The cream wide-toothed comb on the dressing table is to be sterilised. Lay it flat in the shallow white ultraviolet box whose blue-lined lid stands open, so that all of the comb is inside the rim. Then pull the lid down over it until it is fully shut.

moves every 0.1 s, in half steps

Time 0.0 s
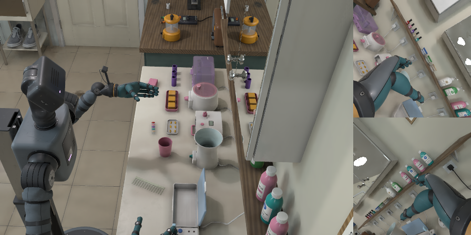C543 R492752407544498590587477457096t515488623i521606624m504606625r487607622l472604602e398794399 L475761572577496436436487424096t515512623i521394624m504394625r487393622l472396602e375805567

R497498501 L497500501
Lm500502500
Li498500500m500519499r500511501l500502501
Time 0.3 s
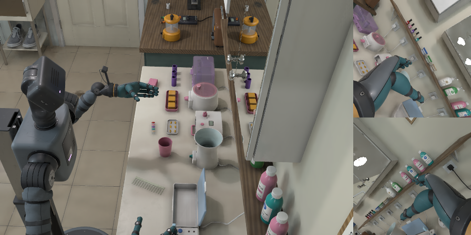C543 R492751407544498590587477457096t515488623i521606624m504606625r487607622l472604602e398794399 L475761572577496436436487424096t515512623i521394624m504395625r487393622l472396602e375805567

Li496500500m500544485r500542494l502524507
R499500502 Li495500500m502555462r502564467l506554496
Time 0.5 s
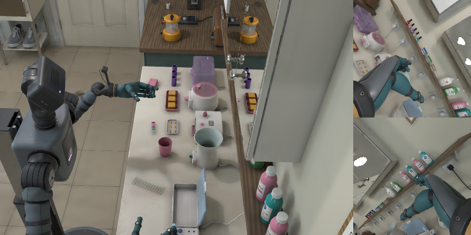C543 R492751407544498590587477457096t515488623i521606624m504606625r487607622l472604602e398794399 L475761572577496436436487424086t515512623i518395624m504427618r487422620l473410608e375805567

Lm502541456r503551448l507561468
Li498500500m502518469l505539455
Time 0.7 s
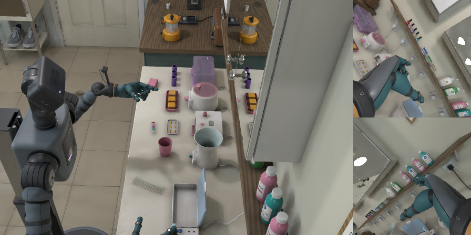C543 R492752407544498590587477457096t515488623i521606624m504606625r487607622l472604602e399794399 L475761572577496436436487424072t515512623i516396624m506454585r490460581l478458587e375805567

Ll501511465
Lm500501493l500499483
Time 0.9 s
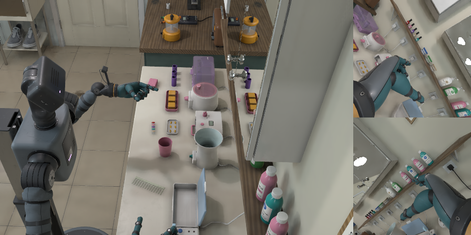C543 R492752407544498590587477457096t515488623i521606624m504606625r487607622l472604602e399794399 L475761572577496436436487424072t515512623i516395624m506456579r490460571l478461564e375805567

Li500501500r500500495
L504506500499500502500t500494501i500506501
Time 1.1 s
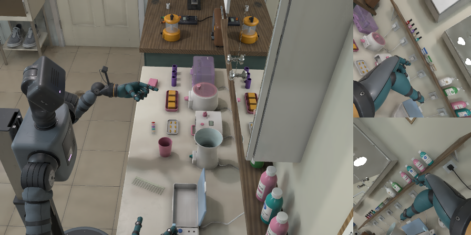C543 R492752407544498590587477457096t515488623i521606624m504606625r487607622l472604602e399794399 L475761572577496436436487424072t515512623i516395624m506456576r490460570l478461561e375805567

L516518498498502503500t500489501i500511501
L529534492497504508500t500488501i500515501
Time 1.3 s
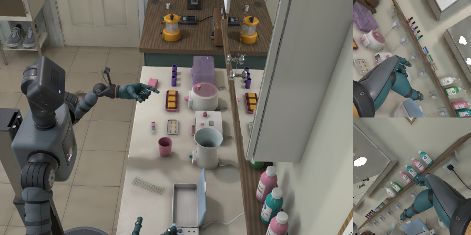C543 R492752407544498590587477457096t515488623i521606624m504606625r487607622l472604602e399794399 L478764572576497436436485425059t515504624i516404625m506457575r490460566l478461560e376805567

L540550486497504515500t500487500i500514500
L543560478502502518500t500487500i500511500
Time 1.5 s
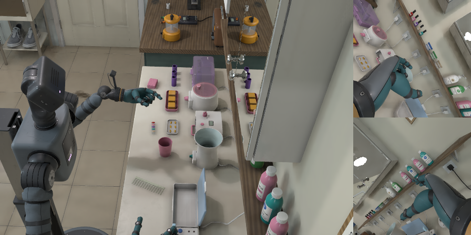C543 R492752407544498590587477457096t515488623i521606624m504606625r487607622l472604602e399794399 L482768570576500435436481426050t515499624i516411625m506457575r490460566l478461560e379806568

L542564472509500520500t500494500
L537564469511498519500i500501500
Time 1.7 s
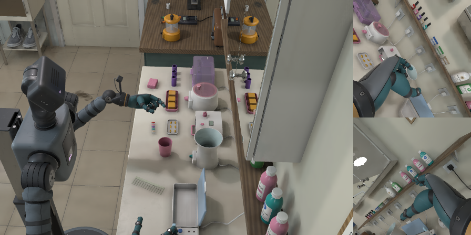C543 R492752407544498590587477457096t515488623i521606624m504606625r487607622l472604602e399794399 L488777566575510435437479425040t515492624i516417625m506457575r490460566l478461560e382807567

L532560466514496519500t500491500i500509500m500500498r500499499l500500499
L524554463517496518500t499497500i499501500m500500499
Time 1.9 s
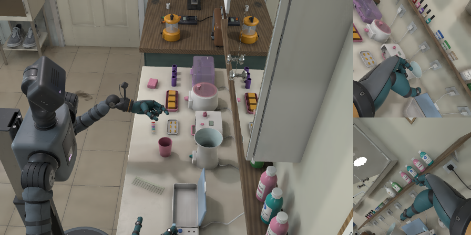C543 R492752407544498590587477457096t515488623i521606624m504606625r487607622l472604602e399794399 L491783563575516436439479423039t515491624i516418625m506457574r490460566l478461560e385809565

L518552464517496518500t500494500i500506500
L514548464518496516500t500502500i500496500m500500501
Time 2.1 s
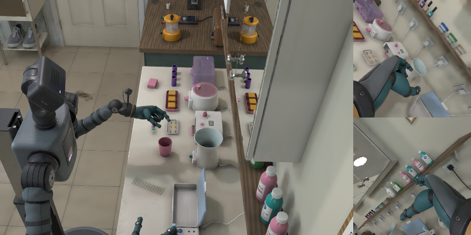C543 R492752407544498590587477457096t515488623i521606624m504606625r487607622l472604602e398794399 L494791558574528439443480421033t515487624i515421625m506457574r490459565l478461559e387810562

R496498502 L509546460519496515500i500497500r500500501
L504544460517494514500t500502500
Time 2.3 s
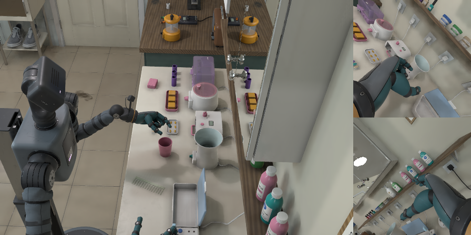C543 R492751407544498590587477457096t515488623i521606624m504606625r487607622l472604602e398794399 L495796553574536443445483418036t515489624i515418625m506457574r490459566l478461559e389812558

L502542461517494514500e506506480
L497540460518496512500e500502493
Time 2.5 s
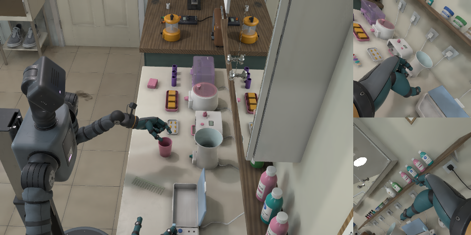C543 R492751407544498590587477457096t515488623i521606624m504606625r487607622l472604602e398794399 L495801549573544447448486416037t515489624i515418625m506457574r490459566l478461559e389812555

L492538461518496512500e499502494
L487536461518494512500e500500500
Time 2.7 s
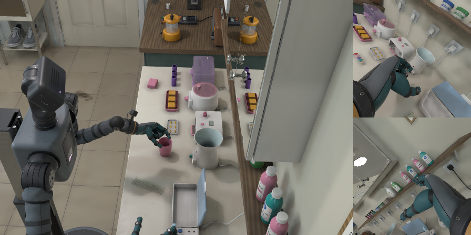C543 R492752407544498590587477457096t515488623i521606624m504606625r487607622l472604602e398795399 L494804545572549450449488415037t515489624i515418625m506457574r490459566l478461559e389813555

L486532460520494510500e499500497
L481532459519496507500e497502491
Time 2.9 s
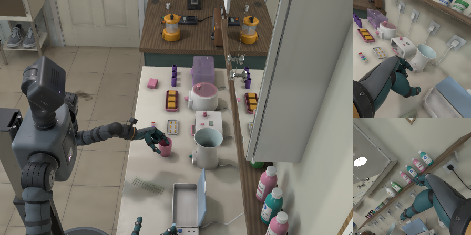C543 R492751407544498590587477457096t515488623i521606624m504606625r487607622l472604602e398794399 L492809540571556458452494412037t515489624i515418625m506457574r490459566l478461559e388813554

L477530459519496507500e498502496
L473528457519494507500e502500501
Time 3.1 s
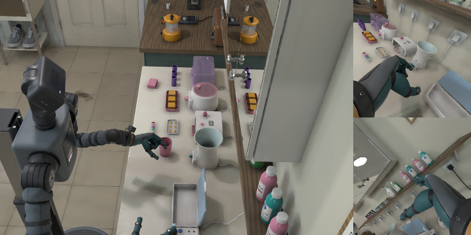C543 R492752407544498590587478457096t515488623i521606624m504606625r487607622l472604602e398795399 L490812536570560462453498412037t515489624i515418625m506457574r490459566l478461559e388813554

L472526458520494506500e502500494
L469528459521496504500e499502490
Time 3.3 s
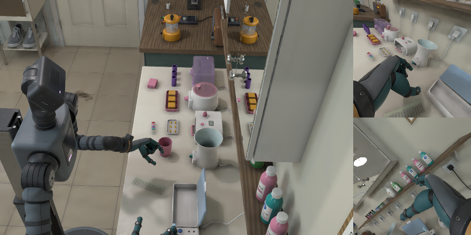C543 R492751407544498590587477457096t515488623i521606624m504606625r487607622l472604602e398794399 L487816530569566470456506410037t515489624i515418625m506457574r490459566l478461559e388813553

L464526456521496501500e499502487
L464524456521496501500e502502489
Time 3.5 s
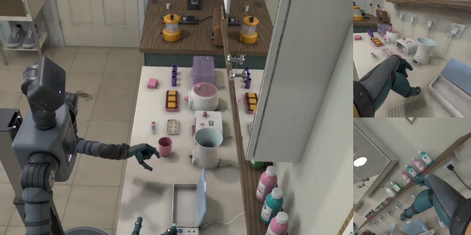C543 R492752407544498590587477457096t515488623i521606624m504606625r487607622l472604602e398795399 L483819525569568477457513411037t515489624i515418625m506457574r490459566l478461559e387813552

L466522461519496500500e507502493
L472516470516496498500e509502497
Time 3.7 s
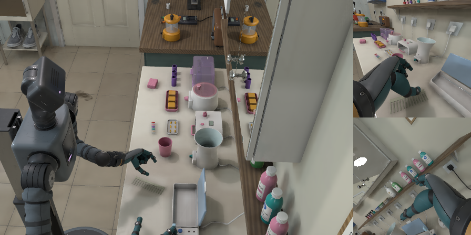C543 R492752407544498590587477457096t515488623i521606624m504606625r487607622l472604602e398794399 L479821521570569483459519411037t515489624i515418625m506457574r490459566l478461559e388813551

L480510480511498498500e510502499
L488506490507500500500e507500500
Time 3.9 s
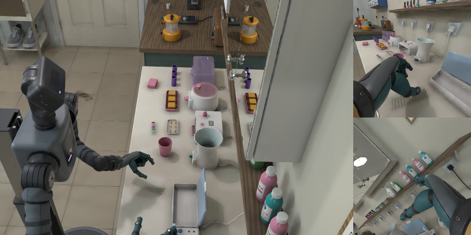C543 R492752407544498590587477457096t515488623i521606624m504606625r487607622l472604602e398794399 L477822519571569486460523411037t515489624i515418625m506457574r490459566l478461559e389813551

L493502496
hold
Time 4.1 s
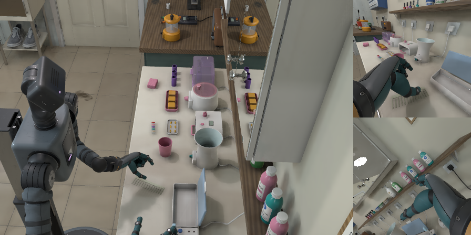C543 R492751407544498590587477457096t515488623i521606624m504606625r487607622l472604602e398794399 L477822519570570487460524412037t515489624i515418625m506457574r490459566l478461559e389813551

L497500501500500500500
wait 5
L498500503
hold
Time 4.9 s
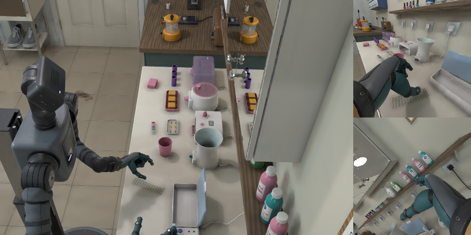C543 R492752407544498590587477457096t515488623i521606624m504606625r487607622l472604602e398794399 L477822519570570487460524412037t515489624i515418625m506457574r490459566l478461559e389813551

hold
L498500503
L498508503498500503500
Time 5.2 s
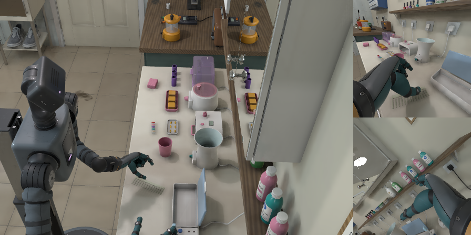C543 R492752407544498590587477457096t515488623i521606624m504606625r487607622l472604602e398794399 L477823519570570487460524412037t515489624i515418625m506457574r490459566l478461559e389813551

L497520505493500507500
L496536507487500513500
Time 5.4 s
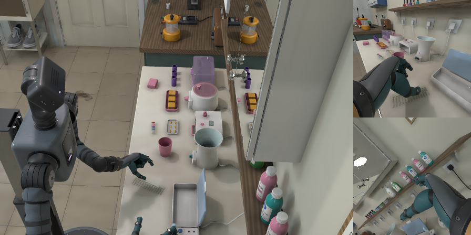C543 R492752407544498590587477457096t515488623i521606624m504606625r487607622l472604602e398794399 L477825519568571485459521411037t515489624i515418625m506457574r490459566l478461559e388813551

L495548508484498518500
L496554507483498520500
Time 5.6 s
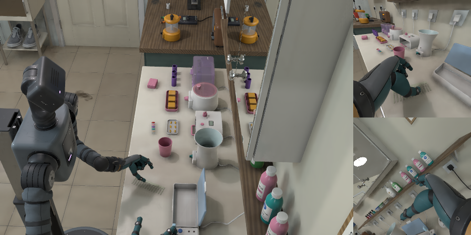C543 R492751407544498590587477457096t515488623i521606624m504606625r487607622l472604602e398794399 L476830520564575481458512410037t515489624i515418625m506457574r490459566l478461559e387813551

L496556507484498518500
L496552507490498512500
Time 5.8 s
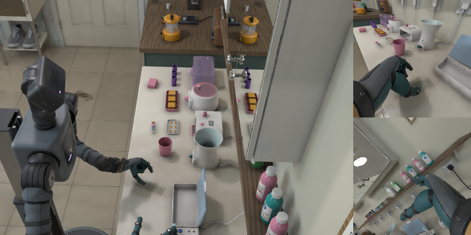C543 R492751407544498590587477457096t515488623i521606624m504606625r487607622l472604602e398794399 L476837520558578476458503409037t515489624i515418625m506457574r490459566l478461559e387813552

L495546504494500506500e502500508
L497534501e503500509
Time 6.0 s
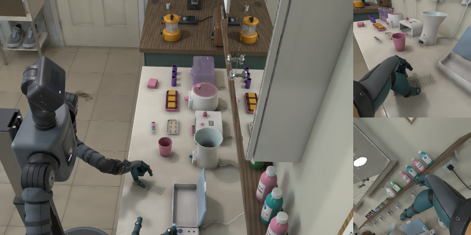C543 R492752407544498590587478457096t515488623i521606624m504606625r487607622l472604602e398794399 L475842520556579475459500409037t515489624i515418625m506457574r490459566l478461559e386813552

L499522502
L499512502
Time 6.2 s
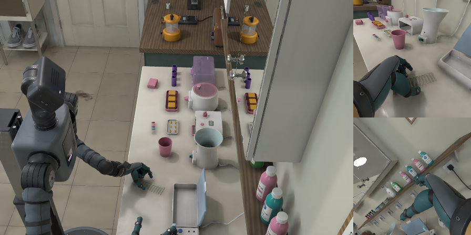C543 R492751407544498590587477457096t515488623i521606624m504606625r487607622l472604602e398794399 L475845520556578474458500409037t515489624i515418625m506457574r490459566l478461559e386813553

L498508503
hold
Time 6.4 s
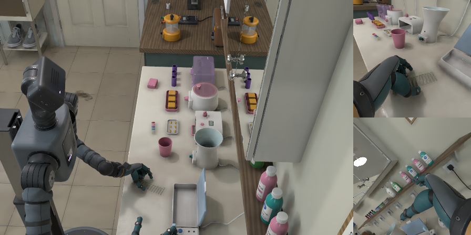C543 R492751407544498590587477457096t515488623i521606624m504606625r487607622l472604602e398794399 L475846520556578474458500409037t515489624i515418625m506457574r490459566l478461559e386813553

hold
hold
L499502502
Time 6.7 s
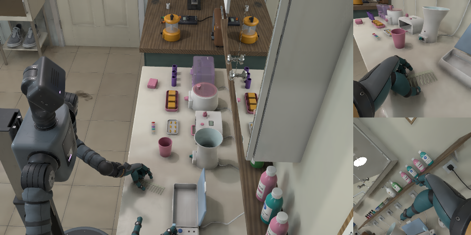C543 R492751407544498590587477457096t515488623i521606624m504606625r487607622l472604602e398794399 L475846520556578474458500409037t515489624i515418625m506457574r490459566l478461559e386813553

L500506500
L500510500
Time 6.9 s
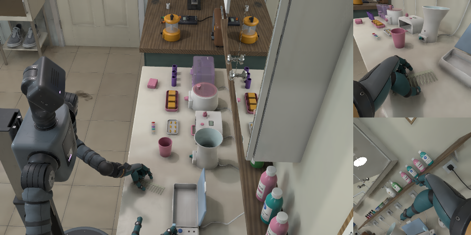C543 R492751407544498590587477457096t515488623i521606624m504606625r487607622l472604602e398794399 L475847520556578474458500409037t515489624i515418625m506457574r490459566l478461559e386813553

L499510502
L496510502
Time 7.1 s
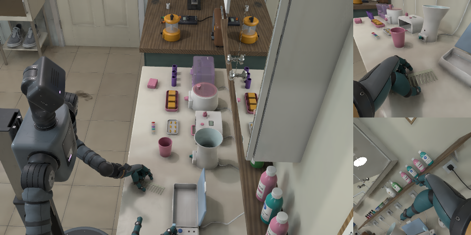C543 R492751407544498590587477457096t515488623i521606624m504606625r487607622l472604602e398794399 L476847520557578474458500409037t516489624i515418625m506457574r490459566l478461559e386813553

L499500502
L499498502
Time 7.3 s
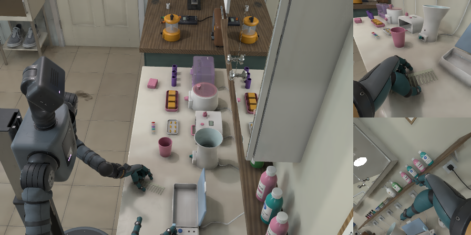C543 R492751407544498590587477457096t515488623i521606624m504606625r487607622l472604602e398794399 L475847520557578474458500409037t517489624i516418625m506457574r490459566l478461559e386813553

Lt498500500
hold
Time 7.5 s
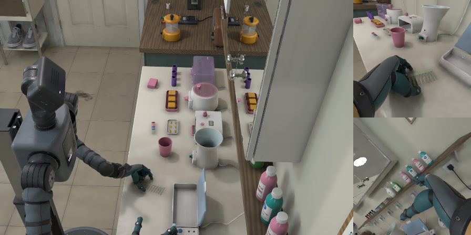C543 R492752407544498590587478457096t515488623i521606624m504606625r487607622l472604602e398795399 L476847520556578474458500409037t515489624i515418625m506457574r490459566l478461559e386813553

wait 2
Lt499499500i500501500
Lt500494500i500507500
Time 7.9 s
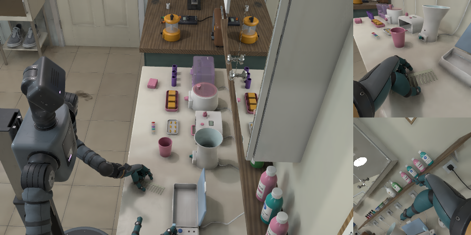C543 R492751407544498590587477457096t515488623i521606624m504606625r487607622l472604602e398794399 L476847520556578474458500409036t515489624i515418625m506457574r490459566l478461559e386813553

Lt500488500i500512500
Li500512500
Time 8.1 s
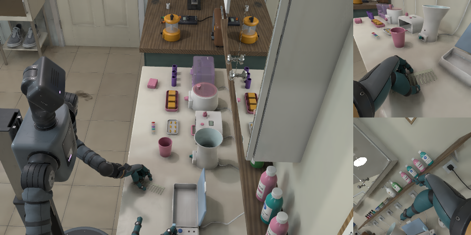C543 R492751407544498590587477457096t515488623i521606624m504606625r487607622l472604602e398794399 L476847520556578474458500409026t516482625i515426625m506457574r490459566l478461559e386813553

Lt500489500i500512500
Li500501500
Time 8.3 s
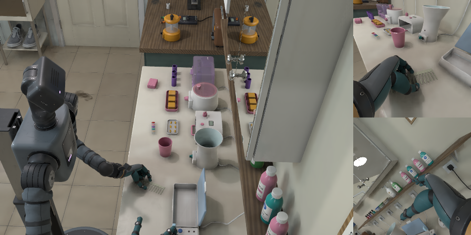C543 R492751407544498590587477457096t515488623i521606624m504606625r487607622l472604602e398794399 L476847520556578474458500409020t516478625i515430626m506457574r490459566l478461559e386813553

Lt500495499i501507499m500500499r500500499
Lt500491498i501511498m500500497r500500497l501500498
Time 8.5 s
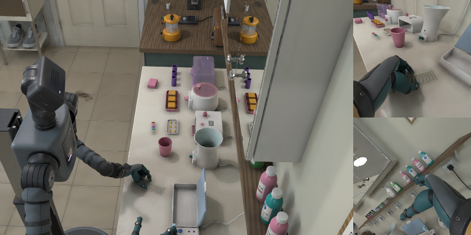C543 R492752407544498590587477457096t515488623i521606624m504606625r487607622l472604602e398794399 L476847520556578474458500409016t517475624i516432625m506457574r490459566l478461559e386813553

Lt500491497i501512497
Lt500489497i501512497m500500497r500500497l501500497
Lt499488497i501513496m500500497r500500497
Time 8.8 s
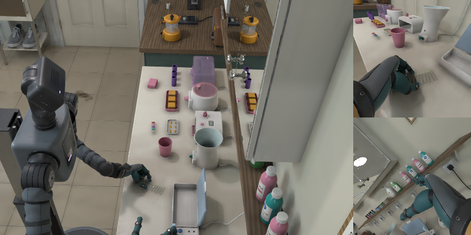C543 R492752407544498590587477457096t515488623i521606624m504606625r487607622l472604602e398794399 L476847520557578474459500409016t516476624i516433625m506457571r490460563l479461557e386813553

L497502501t500486497i501514496m500500497l500500498
Lt500485497i502515496m500500497r500500497l500500498
Lt500484496i502516495m500500497r500500497l500499498
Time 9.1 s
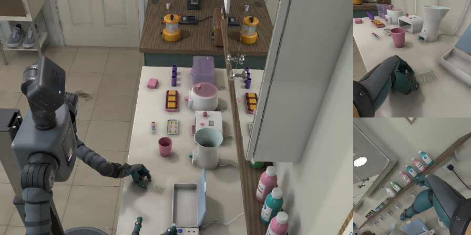C543 R492751407544498590587477457096t515488623i521606624m504606625r487607622l472604602e398794399 L476847520557578474458500409016t516476624i515433625m506456568r490460561l479461555e386813553

L497494501t500483496i502517495m500500497l500499498
L497482501t500482495i502518494m500500497r500499498l500499498
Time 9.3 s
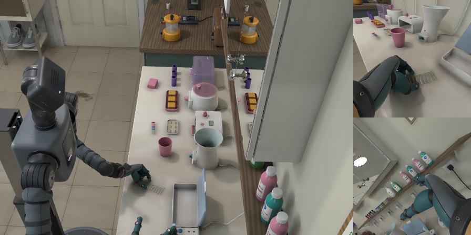C543 R492752407544498590587477457096t515488623i521606624m504606625r487607622l472604602e398794399 L475847520556579474458500409016t516475625i515433625m506456566r490460559l479460554e386813553

L499458502t501485496i502515496r499499498l500499498
L499438502t500491498i501509498m500499498
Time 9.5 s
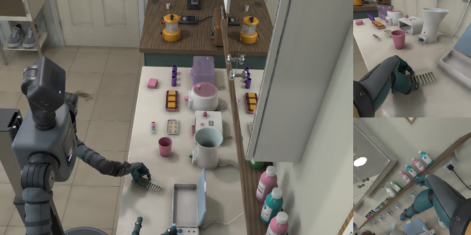C543 R492752407544498590587477457096t515488623i521606624m504606625r487607622l472604602e398794399 L475842520556579474458500409016t515475625i515433625m506456565r490459558l479459552e386813552

L507430497500506500500t500492498r500499498l500499499
L516432489500514500500l500499499e534504498
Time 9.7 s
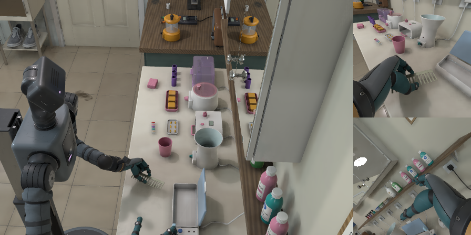C543 R492751407544498590587477457096t515488623i521606624m504606625r487607622l472604602e398794399 L476835520556579473457500410016t515475624i515433625m506456564r490459557l478459552e387813551

L528454482500522500500m500499499r500499499e544502509
L540482476500530500500r499499499
